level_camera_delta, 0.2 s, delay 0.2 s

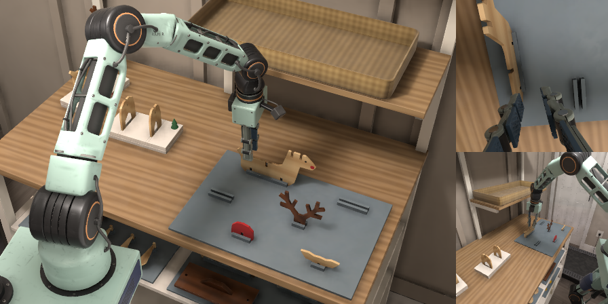R 60 1135 1288, 3 100 8, -34 9 -94, 28. Base. Camera 2085, 0 67 75, 100 0 0

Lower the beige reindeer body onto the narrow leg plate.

R538528521503513500500
